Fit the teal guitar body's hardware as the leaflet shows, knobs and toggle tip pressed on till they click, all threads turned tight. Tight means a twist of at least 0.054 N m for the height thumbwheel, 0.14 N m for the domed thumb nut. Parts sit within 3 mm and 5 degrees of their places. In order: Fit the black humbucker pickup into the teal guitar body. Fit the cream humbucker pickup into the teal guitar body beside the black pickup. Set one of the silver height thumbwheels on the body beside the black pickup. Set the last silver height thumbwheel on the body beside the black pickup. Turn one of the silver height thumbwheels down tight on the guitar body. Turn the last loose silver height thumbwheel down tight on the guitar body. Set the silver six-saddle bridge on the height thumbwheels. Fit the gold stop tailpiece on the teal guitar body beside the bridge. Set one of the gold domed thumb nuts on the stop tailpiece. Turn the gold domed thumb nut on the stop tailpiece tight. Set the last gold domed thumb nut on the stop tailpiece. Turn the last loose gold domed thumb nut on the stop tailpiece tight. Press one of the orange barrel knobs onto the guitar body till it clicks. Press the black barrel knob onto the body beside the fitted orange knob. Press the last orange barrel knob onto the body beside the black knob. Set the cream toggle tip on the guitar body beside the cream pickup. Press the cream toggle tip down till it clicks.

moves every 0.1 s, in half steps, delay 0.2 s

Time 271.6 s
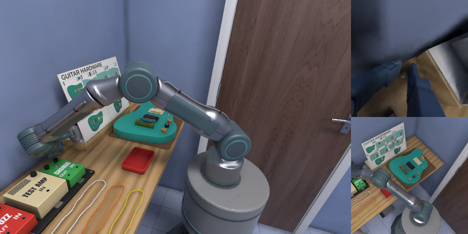C528 R384644413479569569584476549018e476546383

hold
R504498501
hold
hold
R504498501500500500485
hold
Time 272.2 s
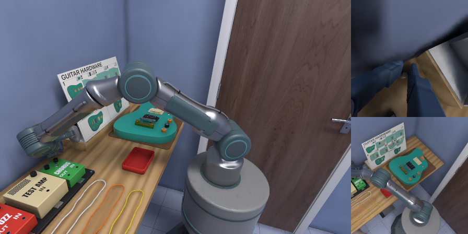C528 R383644414479569569584476549015e476546383

hold
R501498501
hold
hold
R504480490
R511462480
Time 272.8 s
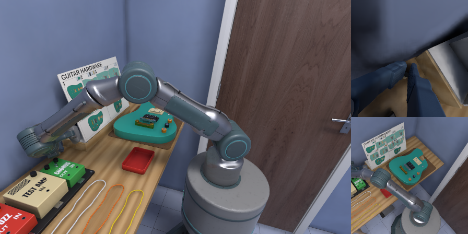C528 R384644414479569569584476549008e476546383

R529446472489500503500
R550444471475500505500
R579444476453500510500
R605448484437502514500
R623452502431504514500
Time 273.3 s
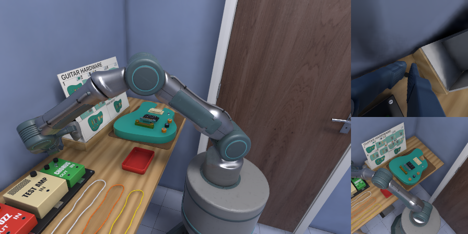C528 R390634408477575562584484551008e488531384

R629458518433506511500
R626466541445506508500
R620472560460508505500
R612478577473510501500
R606482588484510497500
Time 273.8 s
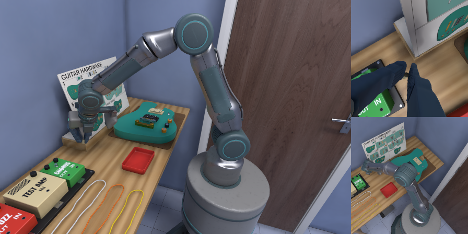C528 R417625410469593521586518548008e516510397

R603484598493510495500
R600486603500510494500
R598490607506512494500
R596494609511512491500
R596496613518512489500
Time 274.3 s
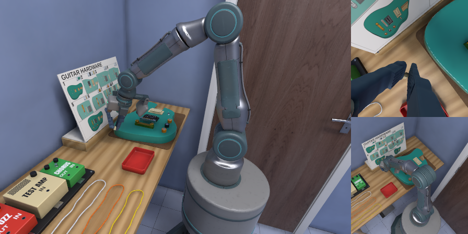C528 R443620432470595510589524538008e537503404

R597498615522514488500
R595500617529516488500
R596502618533516486500
R593502619537516485500
R596504619539516483500
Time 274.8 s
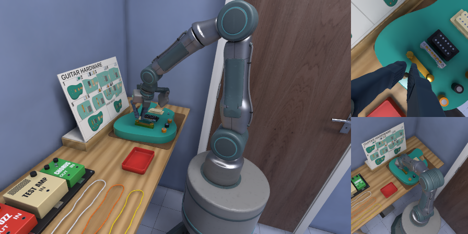C528 R467620460479594526594512530008e546501405

R594504620544518482500
R591504617547518485500
R579504606545516486500
R568502591540512489500
R551500567531508491500
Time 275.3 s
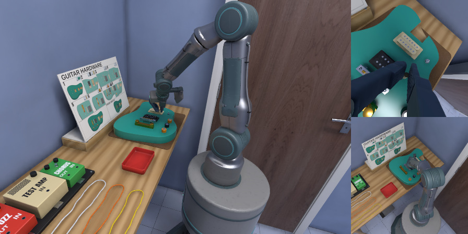C528 R490622489496583556598492518008e545502410

R535500547524506494500
R518504524
R506510508507502498500
R502506501
hold
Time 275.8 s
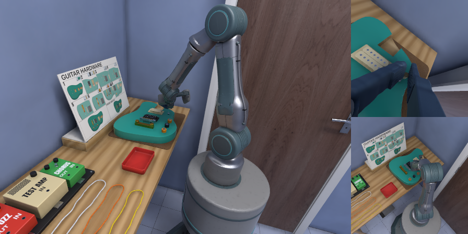C528 R501624504505568573598483508008e540504417

hold
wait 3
R499500496
hold
R499498496
hold
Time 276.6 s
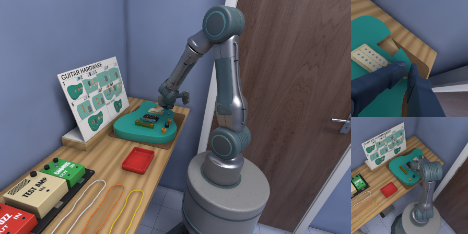C528 R501625504506567574598482508008e538504418

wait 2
R501500496
R497502495504498501500
R495506494506498500500
R497508495
R501510498
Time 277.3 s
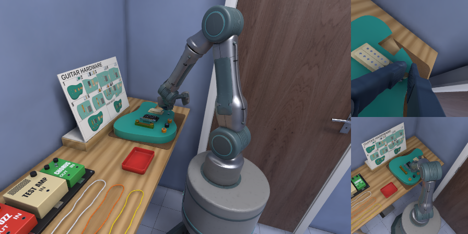C528 R500626504505565575598482508008e537505419

R503510499
R503510499
R501510498
R501508498
hold
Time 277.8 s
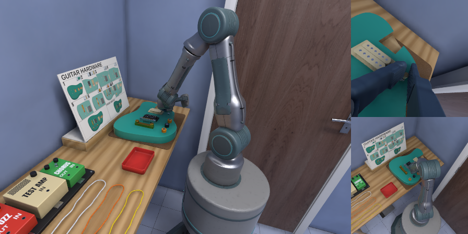C528 R500629504505565576598482508008e535506420

hold
R501498498
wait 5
R501498498500500500510
R501498498500500500507
hold
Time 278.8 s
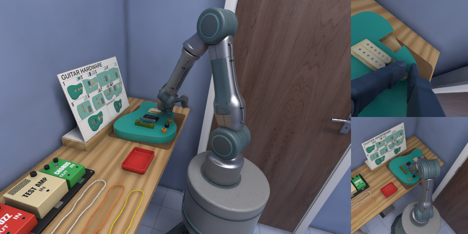C528 R500629504506565576598482508008e534506421

hold
hold
hold
hold
hold
R501480498
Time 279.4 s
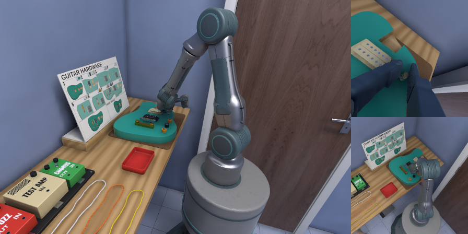C528 R501629504506565576598482508016e534506421

R503464497497500501500
R506462496493502502500
R506474496485502501500
R502490494470500501500
R498498493460500503500
R496502491453500504500
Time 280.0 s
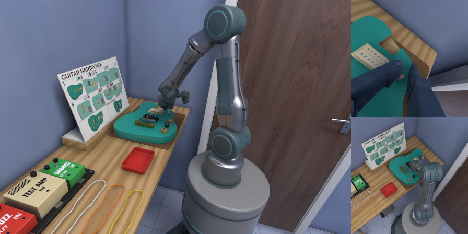C528 R501624503506569572598483509016e540504417

R496502491454498503500
R496502489454498504500
R497504487450500506500
R493502484444500505500
R493502484444498506500
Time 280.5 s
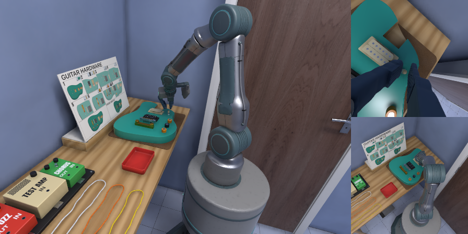C528 R500624502504590543598489514016e544503418

R492500485452498506500
R496504489467498505500
R497508491482500501500
R501508494492500501500
hold
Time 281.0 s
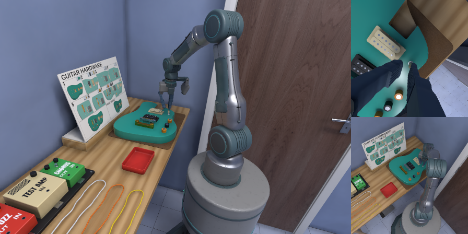C528 R499625500500600504599500517016e541507430

hold
hold
R500498498
R500500498
R502504502500500498500
R501508504
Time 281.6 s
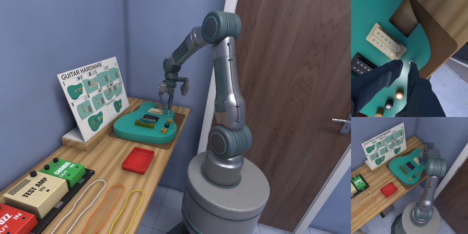C528 R498626500499600500599501517016e540508432

R502512502
R502514498
R503516496
R501516496
R501514496
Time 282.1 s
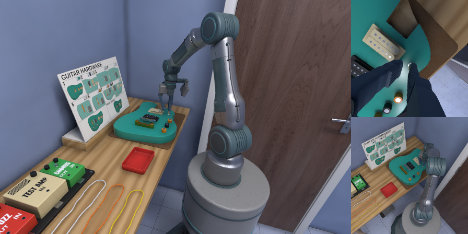C528 R499628500500600500599500517016e539509433

R501512496
R501504496
R501498496
R501490496
R501486496
hold
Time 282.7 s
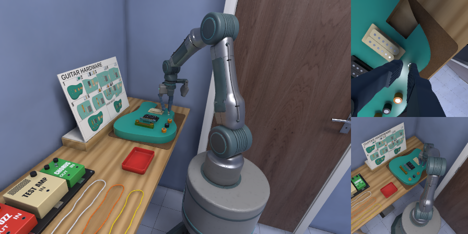C528 R499628501501600500599499517016e539509433

hold
hold
R501478496500502500540
R499460492502506502540
R493446481507520507540
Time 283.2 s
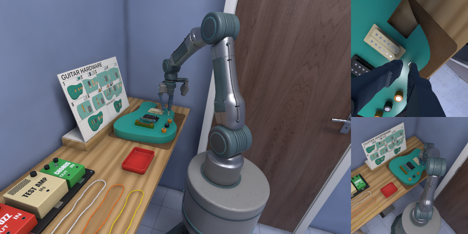C528 R499626500501600500599500516016e539508432

R487448466512534512533
R477448449514550518500
R472448437513562522500
R469438430510570525500
R470432428505572527500
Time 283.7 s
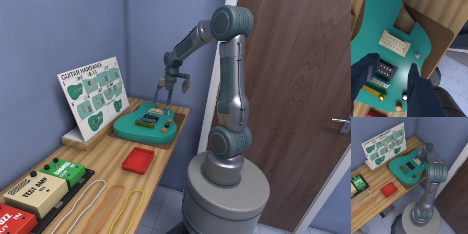C528 R495615493492599509599509489060e545503420

R472434436500566525500
R477444444496554520500
R483458459495540515500
R489470470496528511500
R496484484
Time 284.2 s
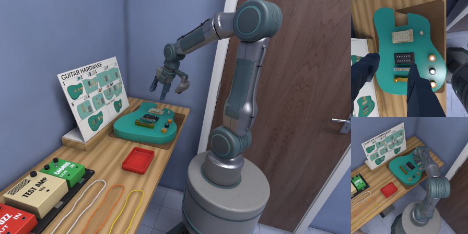C528 R488600478481596520575528440060e558500400

hold
R500498500499500501500
hold
R501498499
hold
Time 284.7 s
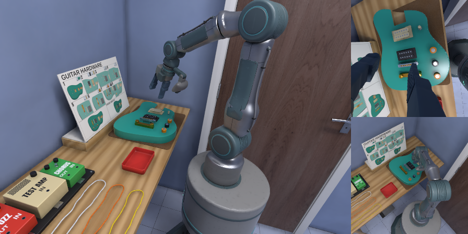C528 R487597475479596521568529433060e561500397

hold
hold
hold
hold
hold
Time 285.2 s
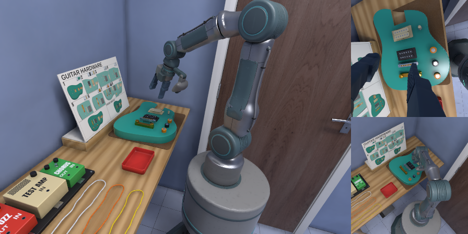C528 R487597475479596520568529433060e561500397

hold
hold
hold
hold
hold
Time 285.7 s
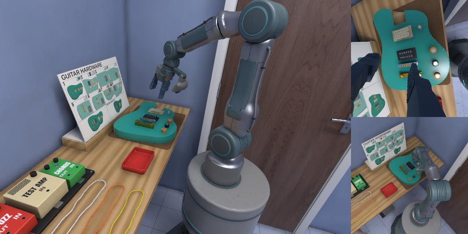C528 R487597475479596520568529433060e561500397

done
